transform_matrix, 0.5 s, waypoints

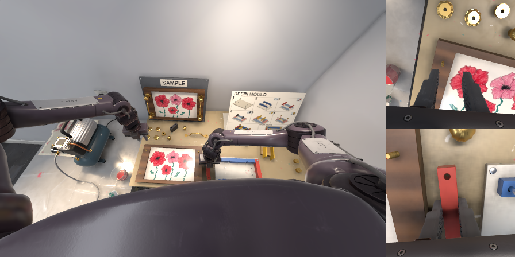R 326 -122 25, 0 0 -100, -10 -99 0, 19. L 482 231 144, 0 0 -100, 0 -100 0, 30. Base. Camera 124 -8 791, 51 -7 -86, -13 -99 0
right matrix: 0.995 -0.104 -0.003 0.326 -0.104 -0.995 -0.002 -0.122 -0.003 0.002 -1.000 0.025; gripper: 0.019
left matrix: 1.000 0.001 -0.005 0.482 0.001 -1.000 0.003 0.231 -0.005 -0.003 -1.000 0.144; gripper: 0.030
base: 0.000 0.000 0.000

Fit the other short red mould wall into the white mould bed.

right matrix: 0.995 -0.104 -0.001 0.326 -0.104 -0.995 -0.001 -0.122 -0.001 0.001 -1.000 0.064; gripper: 0.000
left matrix: 1.000 0.001 -0.005 0.482 0.001 -1.000 0.004 0.231 -0.005 -0.004 -1.000 0.144
